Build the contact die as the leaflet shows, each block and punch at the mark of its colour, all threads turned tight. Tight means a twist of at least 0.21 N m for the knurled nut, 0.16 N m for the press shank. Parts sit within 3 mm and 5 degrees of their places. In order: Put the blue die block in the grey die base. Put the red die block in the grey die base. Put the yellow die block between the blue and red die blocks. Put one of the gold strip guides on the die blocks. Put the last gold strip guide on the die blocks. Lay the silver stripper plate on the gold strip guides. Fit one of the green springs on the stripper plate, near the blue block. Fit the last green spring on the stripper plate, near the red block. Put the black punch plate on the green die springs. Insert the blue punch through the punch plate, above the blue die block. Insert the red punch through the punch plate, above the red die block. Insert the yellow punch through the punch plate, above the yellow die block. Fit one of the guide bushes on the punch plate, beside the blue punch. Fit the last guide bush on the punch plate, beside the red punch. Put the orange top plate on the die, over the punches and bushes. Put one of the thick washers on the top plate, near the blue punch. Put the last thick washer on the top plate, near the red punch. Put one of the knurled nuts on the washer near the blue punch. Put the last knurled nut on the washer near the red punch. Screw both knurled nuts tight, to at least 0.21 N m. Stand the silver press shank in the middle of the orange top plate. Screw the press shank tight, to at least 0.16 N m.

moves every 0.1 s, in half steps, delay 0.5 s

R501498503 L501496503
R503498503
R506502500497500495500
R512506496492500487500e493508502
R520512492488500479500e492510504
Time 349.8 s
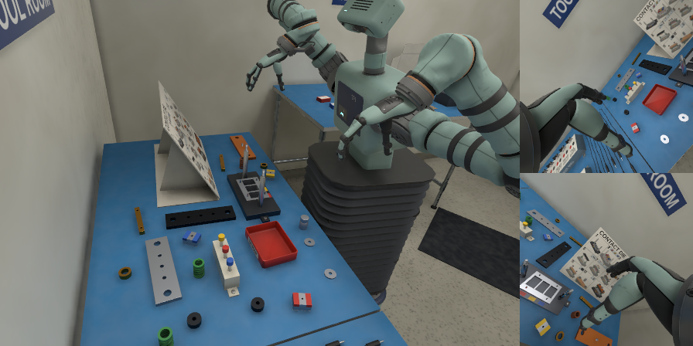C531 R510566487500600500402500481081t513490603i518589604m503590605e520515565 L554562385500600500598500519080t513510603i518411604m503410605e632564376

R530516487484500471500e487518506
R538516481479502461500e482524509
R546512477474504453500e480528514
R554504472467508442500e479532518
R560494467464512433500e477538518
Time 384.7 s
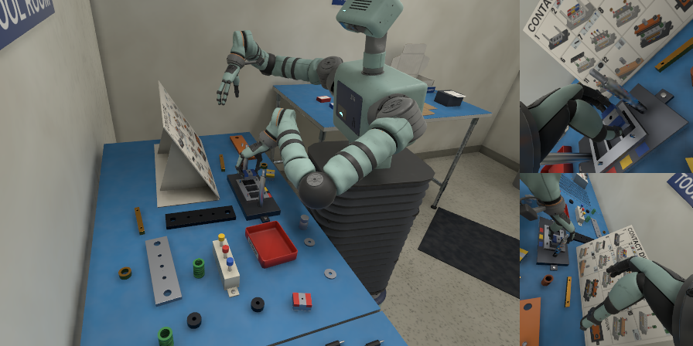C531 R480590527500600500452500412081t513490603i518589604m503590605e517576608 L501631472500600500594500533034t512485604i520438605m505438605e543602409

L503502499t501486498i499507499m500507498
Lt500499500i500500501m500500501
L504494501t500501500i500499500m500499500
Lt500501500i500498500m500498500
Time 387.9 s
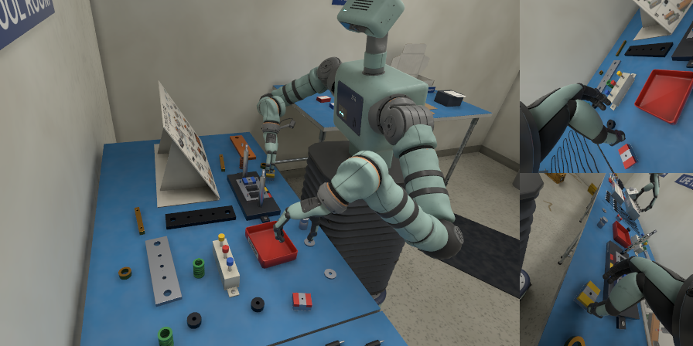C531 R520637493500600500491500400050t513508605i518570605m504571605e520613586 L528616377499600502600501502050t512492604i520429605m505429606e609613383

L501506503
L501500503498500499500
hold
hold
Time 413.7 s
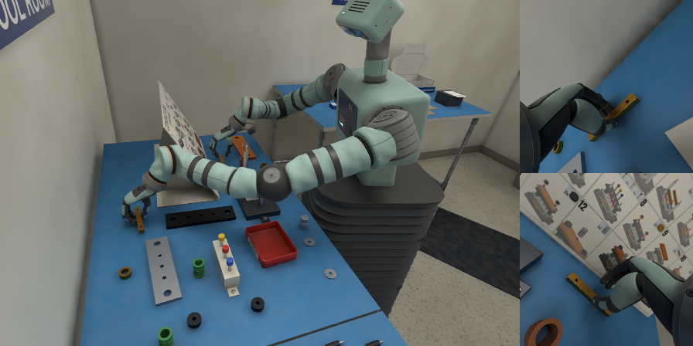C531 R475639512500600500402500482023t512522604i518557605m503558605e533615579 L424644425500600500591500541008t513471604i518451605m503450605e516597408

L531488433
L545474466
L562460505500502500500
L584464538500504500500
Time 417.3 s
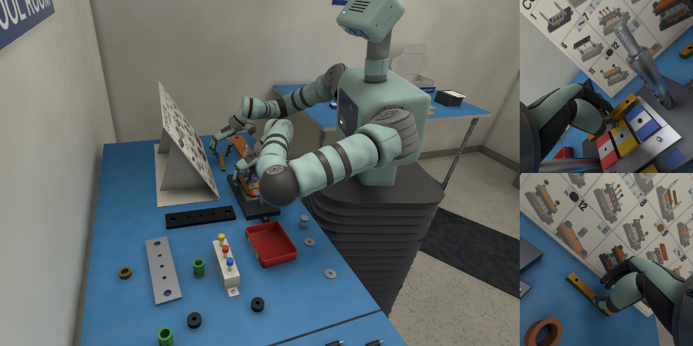C531 R475639512500600500402500482023t512522604i518557605m503558605e533615579 L497636461500600501594500535008t513471604i518451605m503450605e518591395

R502526498
R502530500
R502522500
R502510498
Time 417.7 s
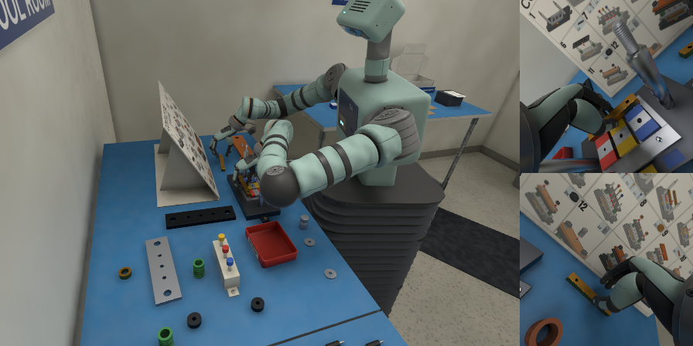C531 R475639512500600500402500483023t512522604i518557605m503558605e533615579 L497636462500600501594499535008t513471604i518451605m503450605e518591395

hold
hold
R502496500t500502500i500498500m500497500 Lt503481493i498514494m501506498
Rt500504500i500495500m500495500 Lt501493498i499505498m500502499
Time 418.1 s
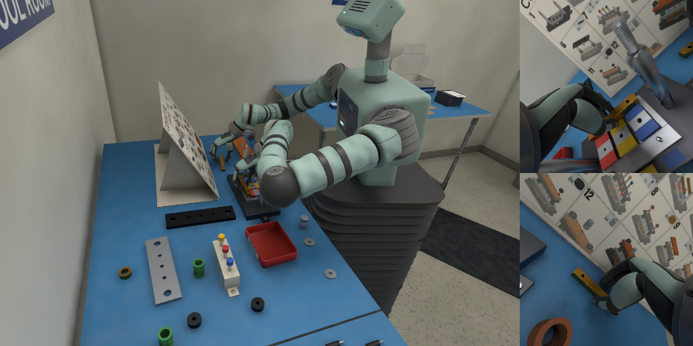C531 R475645512500600500401500483023t512522604i518557605m503558605e535617579 L497636462500600501594499535008t513471604i519451605m503450605e518591395

Rm500495500 Lt500501500i500499500m500499500
Rt500504500i500495500m500495500 Lt500501500i500499500
Ri500495500m500495500 Lt500502500i500499500m500499500
Rt500503501i500495500m500495500 Lt500503500i500498500m500498500
Rt500499501m500499500 Lt500505500i500497499m500496499
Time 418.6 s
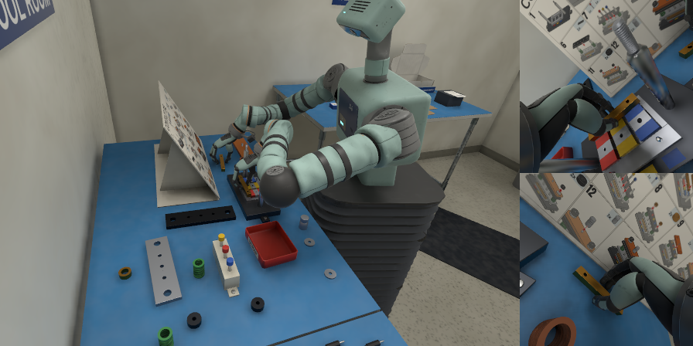C531 R475646512500600500401500483022t512522604i518557605m503556605e535618579 L497636462500600501594499535008t513471604i520451605m504449605e518591395

Rt501508497i500495498m500497498 Lt500506500m500498499
Rt502519492i499489495m500494496 Lt500506500i500498500
Rt503527488i499485493m501492496
Rt503525489
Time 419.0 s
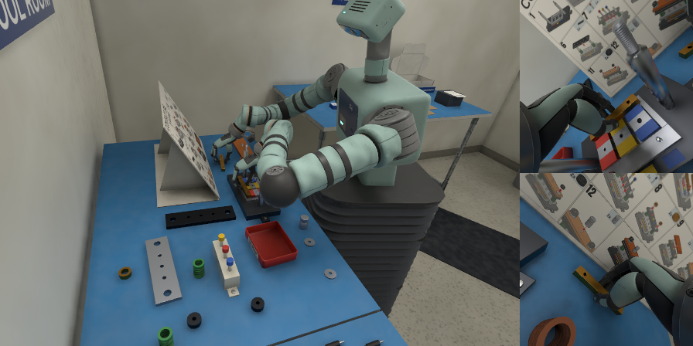C531 R475646512500600500401500483012t513526604i518551606m503551606e535618579 L497636462500600501594499535012t513472604i520448606m503447605e518591395

Ri499484493m501491496 L502498498
hold
hold
Lt500501501
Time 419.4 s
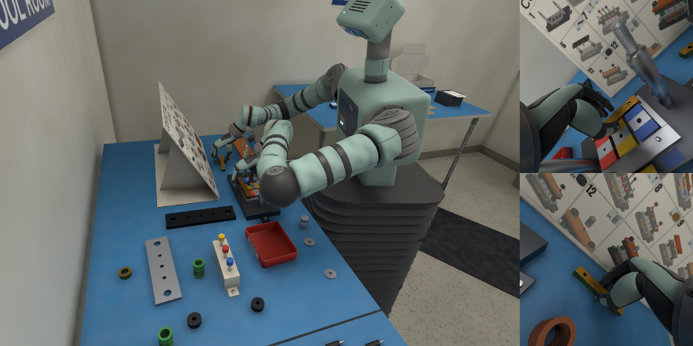C531 R475646512500600500401500483009t513528604i518549605m503549605e536618579 L497636462500600501594499535019t513477603i520445605m503445604e518591395

Lt500500501
R502490498 L502492498t500508501i500492500m500492501
R502476498 L499480496t500516501i499486500m500486501
R502452500 L490470480t500518500i499482500m500482501
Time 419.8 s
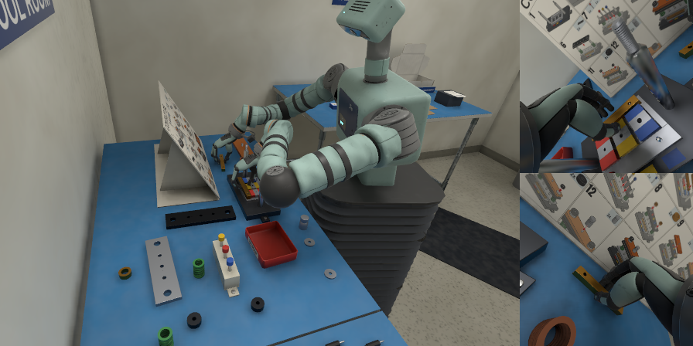C531 R475646512500600500401500483008t513528604i518549605m504549605e536618579 L497636462500600501594499535021t513479603i520445605m503445604e518591395

R502426500 L476470455t500516500i499483500m500483500
R508404491 L461478428500498500500t500509500i499489500
R516392479 L447488405t500504500e549512422
R532386457502496500500 L439496391
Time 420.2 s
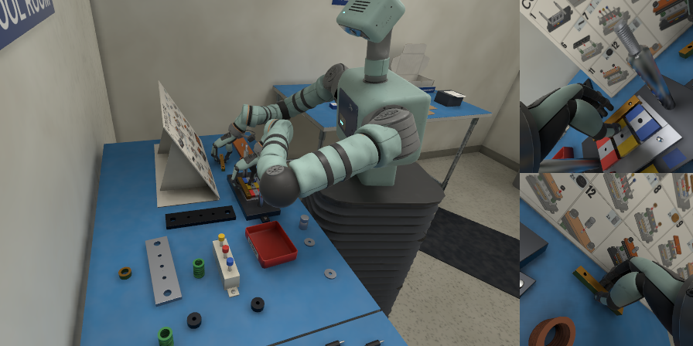C531 R475645512500600500401500483008t513528604i518549605m504549605e535618579 L497636461500600501594499535028t513482604i520441606m503441605e518591395

R554386431502492500500 L436498386
R569394411500490500500 L436496386500498502500
R579408401500490500500 L436496386
R584434398500490500500 L435496388498498502500
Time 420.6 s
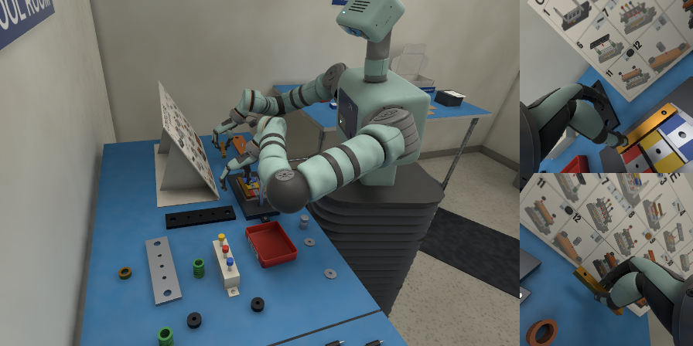C531 R476629511500600499401500483008t513528604i518549605m504549605e530612579 L490631450501600501593499536065t513500605i518422606m503422605e521588386

R584466396500488498500e455426404 L435496388
R579504401500488498500e472470401 L435498390
R571538414498490498500e489510408 L435498390
R555568435498494498500e505552432 L443506402500498502500
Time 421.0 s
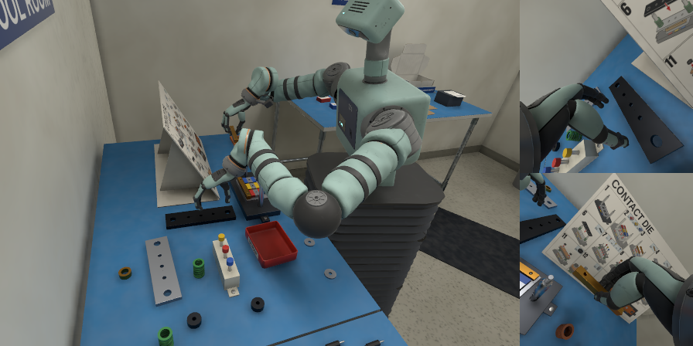C531 R488606495499600500403499478008t513528604i518549605m504549605e515596570 L475631425501600501593499537066t513500605i518421606m503421605e534588369

R536590462498496500500e519590463 L453518422
R519598483e532608492 L468532451
R509592498e537602507 L486540479
R506570501 L497532495498500502500
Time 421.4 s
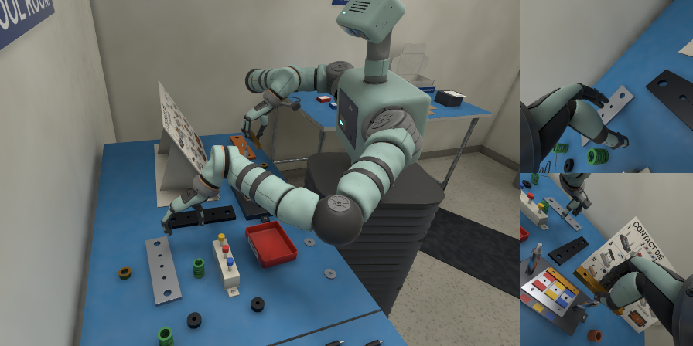C531 R505603473499600501405500470008t513528604i518549605m504549605e505579551 L460631400501600501593499537066t513500605i518421606m503421605e541585362

R504546501 L502516502
R504520501 L502502502
R504506503
hold
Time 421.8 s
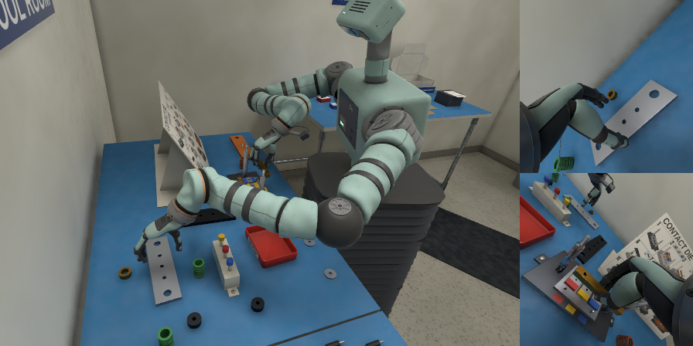C531 R511623465500600500405500468008t513528604i518549605m504549605e508594541 L451636384500600501592499538066t513500605i518421606m503421605e541586362

hold
hold
hold
hold
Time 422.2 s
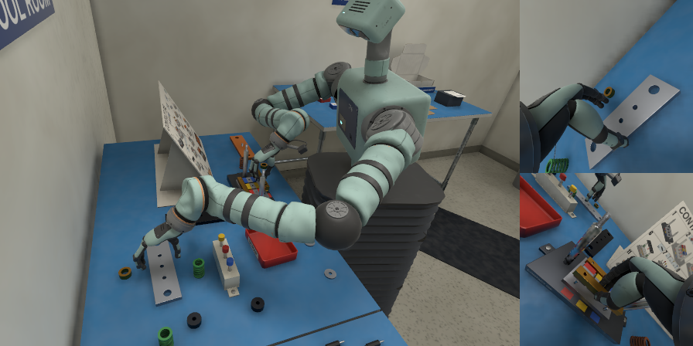C531 R511632465500600500405500467008t513528604i518549605m504549605e512605543 L450640384500600500592500538066t513500605i518421606m503421605e541588363

L501494504
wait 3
R504496503
R503496505500498502500
R503502505497498504500
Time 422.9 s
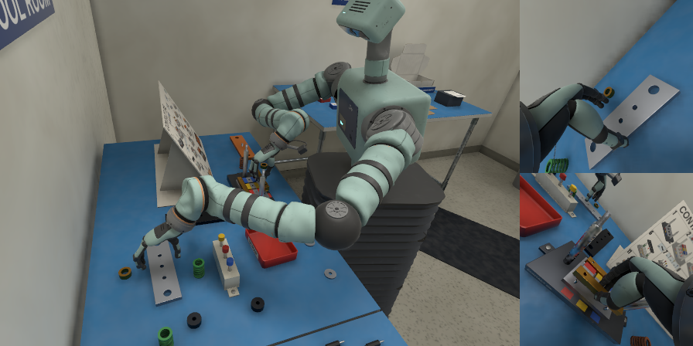C531 R511632465500600500405500468008t513528604i518549605m504549605e513605543 L450640384500600500592500538066t513500605i518421606m503421605e541588363

R503508505497498506500
R501512504
R502514502
R502512502
R504506501
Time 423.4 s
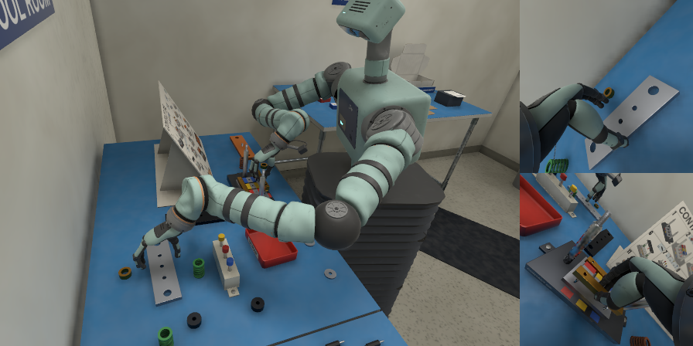C531 R511632466499600500406499467008t513528604i518549605m504549605e513605543 L450640384500600500592500538066t513500605i518421606m503421605e541588363

hold
R502496502
hold
hold
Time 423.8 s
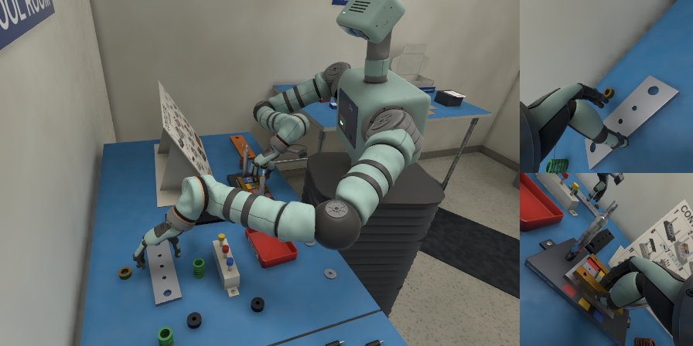C531 R511636466497600499406497466008t513528604i518549605m504549605e514607545 L450640384500600500592500538066t513500605i518421606m503421605e541588363

Rt503528486i499481491m500490495 L503504505
Rt504533481i499477488m500488494 L503514505
Rt505534481 L501524504500498500500
Rt505535480i499475487m500486494 L501528504
L504520503
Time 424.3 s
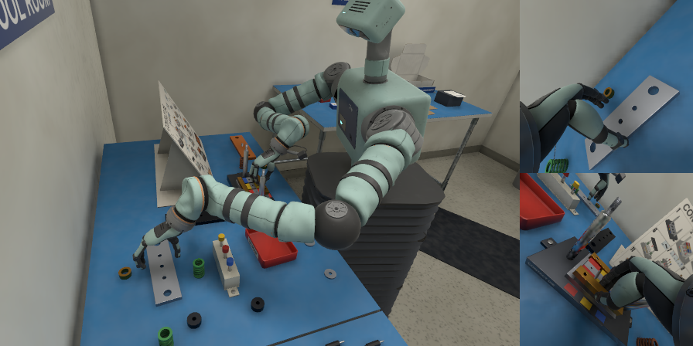C531 R511637466497600499406497466008t513528604i518549605m504549605e515608545 L450640384500600500592500538066t513500605i518421606m503421605e541588363

L504508503
hold
hold
R502498502t503528487i499481491m501490495 Lt500498500i500501500m500503500
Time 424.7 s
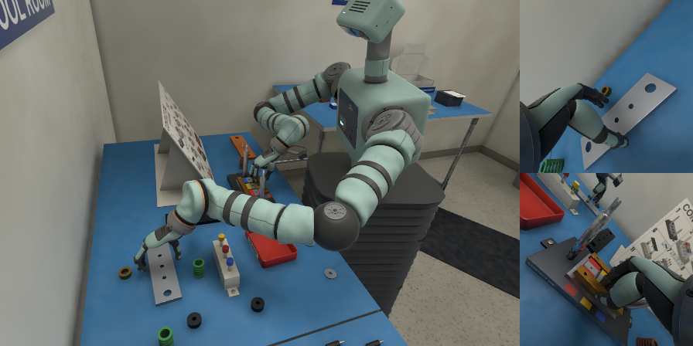C531 R511637466497600499406497466008t513529603i517549605m504549605e515608545 L450643385500600500592500539066t513500605i518421606m503421605e541590364

Rt501510497i500493498m500496499 Lt500496500i500503500m500505500
Rt500499500i499501500m500501500 Li500503500
Rt500499500i499501500 Lt500496500i500504500m500505500
Rt500499500i499502500m500502500 Lt500496500i500503500m500505500
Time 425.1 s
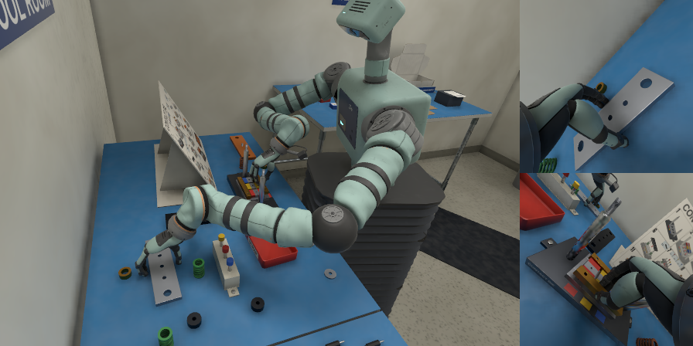C531 R511637466497600499406497466008t513529604i517549605m503549606e514608545 L450647385500600500592500539066t513500605i518421606m503421605e541592365

Rt500499500i500502500m500503500 Lt500496500i500504500m500505500
Rt500496500i500505500m500508500 Lt500496500i500503500m501500500
Rt500497500i500505500m500508500 Lt500501500i500504500
Rm500504500 Lt500494500m500503500
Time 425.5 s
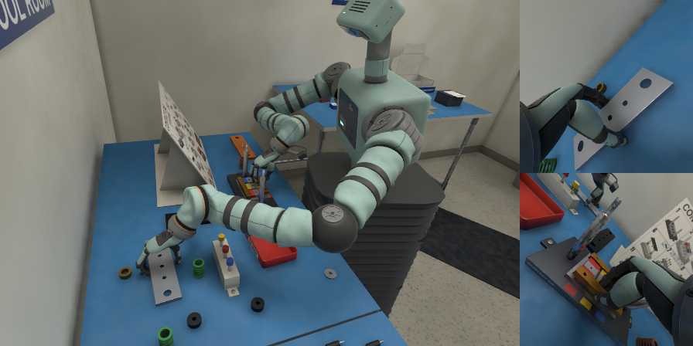C531 R511637466497600499406497466010t513527604i518549606m503549606e515608545 L450647385500600500592500539060t513497605i518424606m503425605e541592365

Lt501478497i499513499m500509499
Rm500499500 Lt502463491i499523496m500514497
Lt503460489i499526495m500515497
Ri501500500 L502496500t504460487i500528494m500517496
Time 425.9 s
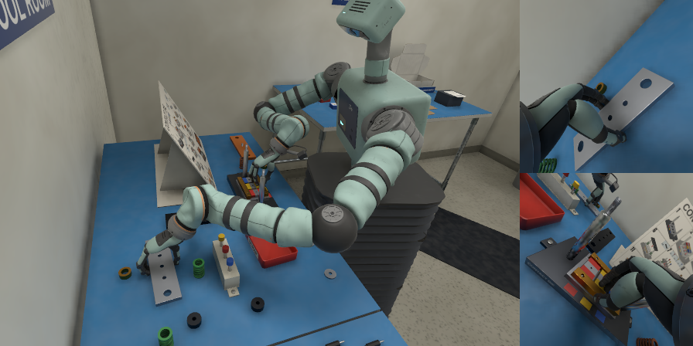C531 R511637466497600499406497466015t513525604i517552605m503553605e515608545 L450647385500600500592500539054t513494605i518427606m503427605e541592365

Lt504460487
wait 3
R504484503
R502466502
R499440504
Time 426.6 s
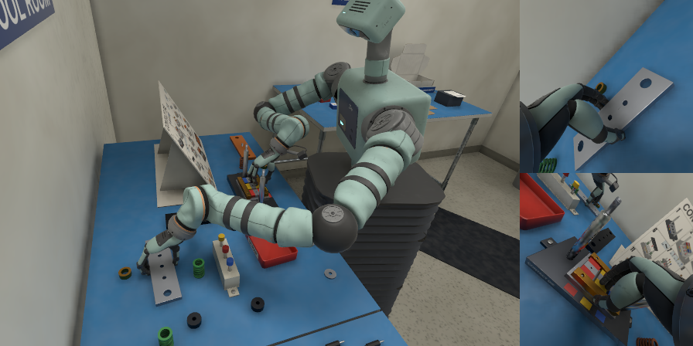C531 R511637466497600499406497466021t513523604i518556605m503557605e515608545 L450647385500600500592500539049t513491605i519429605m503429605e541592365

R496416511
R484400534500496500500
R467394557500494498500
R450400584500490498500e498452585
R438414602502488498500e520486601
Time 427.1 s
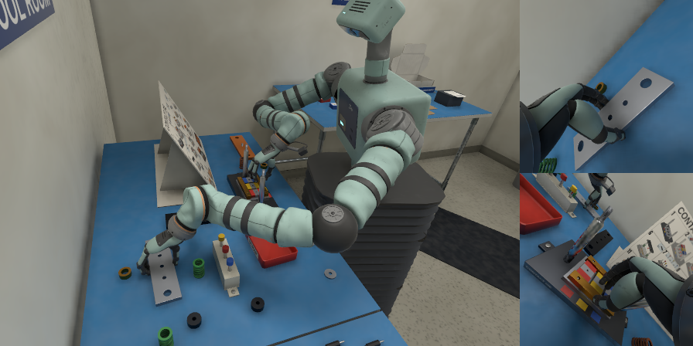C531 R511632466497600499406497466021t513523604i518556605m503557605e514607545 L450647385500600500592500539049t513491605i519429605m503429605e541592365

R432442612502488500500e536516600
R430468613502486500500e550538591
R428486613502486498500e555548575
R428496615502488500500e556546561
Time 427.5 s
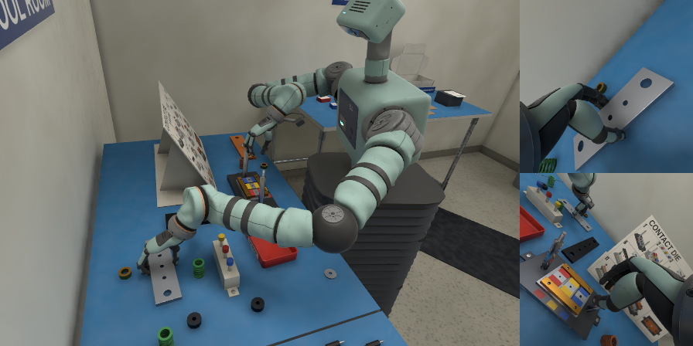C531 R505610475498600498407497463021t513523604i518556605m503557605e508592550 L450647385500600500592500539049t513491605i519429605m503429605e541592365

R430500613502488500500e550542546
R430500613502486500500e539532532
R430500611502488500500e529520522
R434504604502488500500e516512511
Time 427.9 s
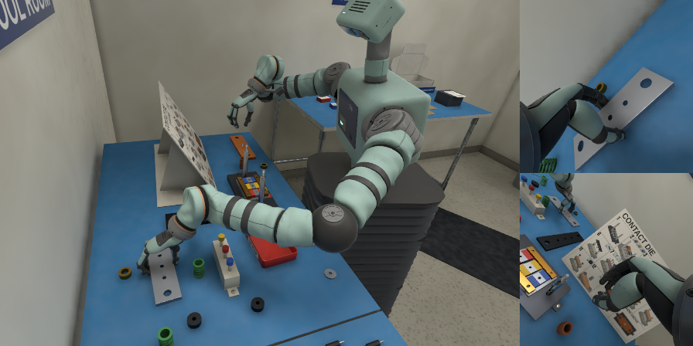C531 R490600499499600499412498453021t513523604i518556605m503557605e515594571 L450647385500600500592500539049t513491605i519429605m503429605e541592365

R448512584502490500500e510512502
R464520561502494500500e507516495
R482514533
R494506513502500500500
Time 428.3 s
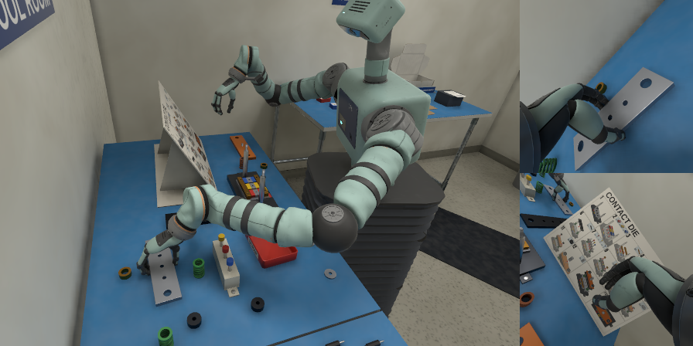C531 R474599523500600499417499444021t513523604i518556605m503557605e525602582 L450647385500600500592500539049t513491605i519429605m503429605e541592365

hold
hold
hold
hold
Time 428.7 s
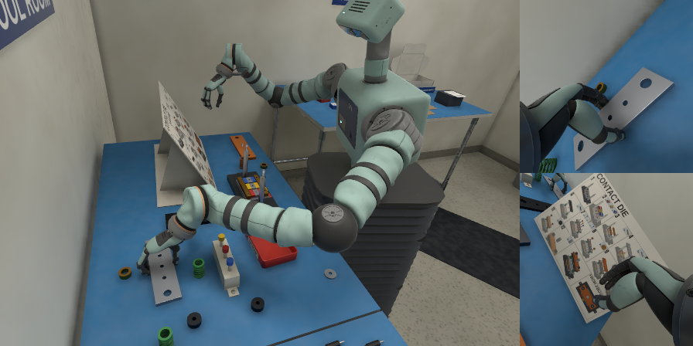C531 R464602539500600499421499439021t513523604i518556605m503557605e529604584 L450647385500600500592500539049t513491605i519429605m503429605e541592365

hold
R502498500
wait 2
L503484505
L508466514
L518432536500504500500
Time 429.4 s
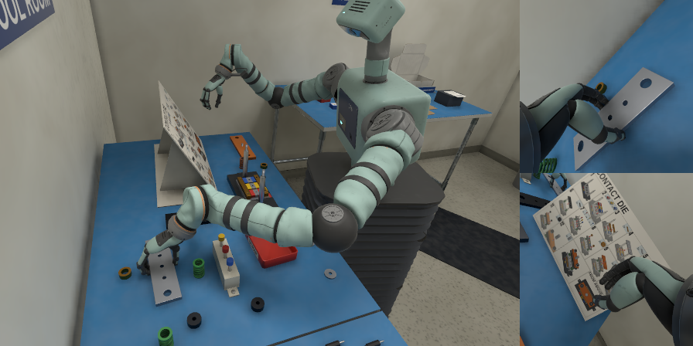C531 R463603540500600500421500439021t513523604i518556605m503557605e529605584 L450647385500600500592500539049t513491605i519429605m503429605e541592365

L531400561500506500500
L547384588500508500500
R506498503 L557380610500510500500
L559380621500512500500e466450516
L559384621500512500500e456446526
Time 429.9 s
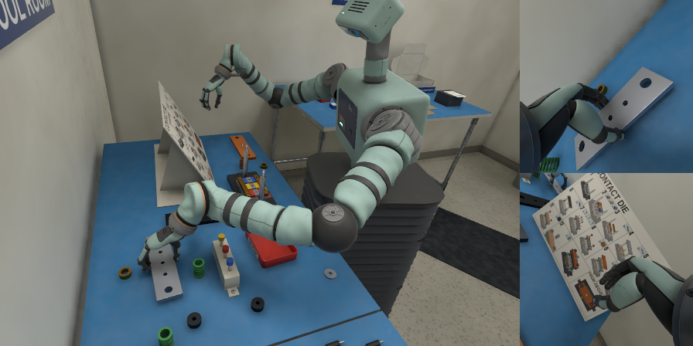C531 R463603540500600500421500439021t513523604i518556605m503557605e529605584 L451643387500600500592500538049t513491605i519429605m503429605e541591364

L559398621500510498500e448448537
L561418621500510498500e444454549
L561446621500512500500e445462557
L561470621500512500500e443468567
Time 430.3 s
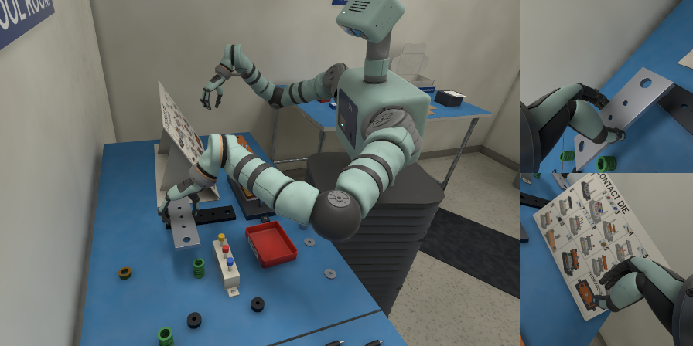C531 R463603540500600500421500439021t513523604i518556605m503557605e529605584 L461620407500600500595500532049t513491605i519429605m503429605e540583363

L563486622500512498500e443472577
L561492619500512498500
L561492619500512500500
L561492619500512500500
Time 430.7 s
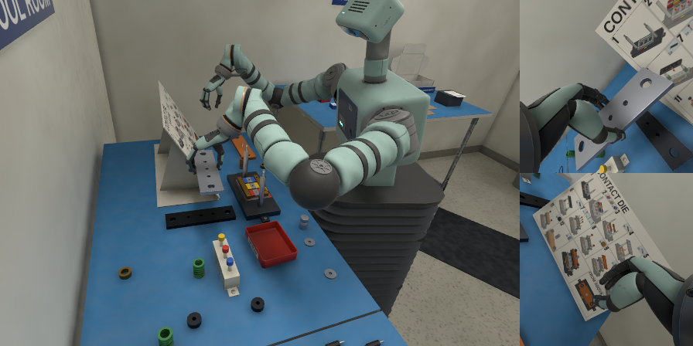C531 R463603540500600500421500439021t513523604i518556605m503557605e529605584 L474602433499600500597501525049t513491605i519429605m503429605e530572370

L560492617500510500500e463476609
L558492613502510500500e474482609
L552492595502510498500
L539492572500508498500
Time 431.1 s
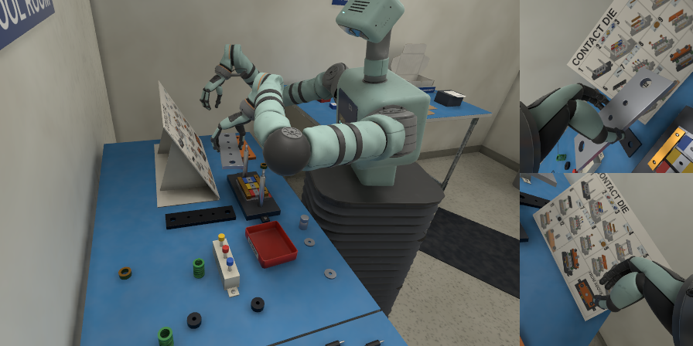C531 R463603540500600500421500439021t513523604i518556605m503557605e529605584 L487601459500600500599500516049t513491605i519429605m503429605e518564386

L523498541502504500500
L512506514502502500500
L506506501
L502498498
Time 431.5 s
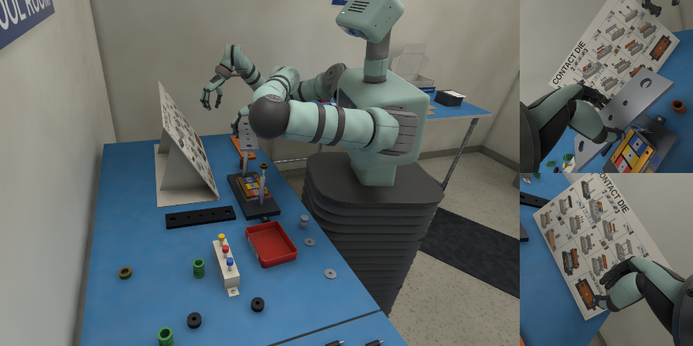C531 R463603541500600500421500439021t513523604i518556605m503557605e529605584 L499601485500600499600500508049t514491605i519429605m503429605e510558410

hold
hold
hold
hold
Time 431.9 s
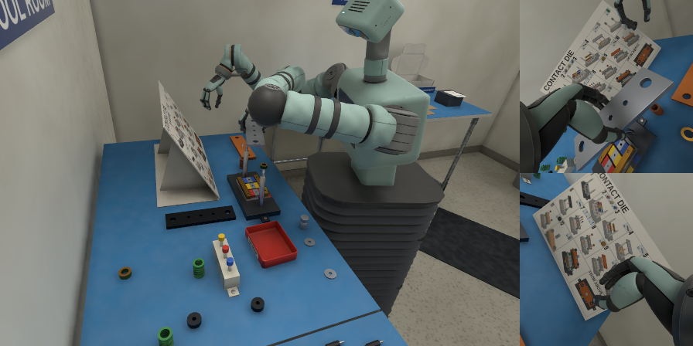C531 R463603540500600500421500439021t513523604i518556605m503557605e529605584 L503603493500600499600500505049t514491605i519429605m503429605e509556421

hold
hold
L503492496
L503492494
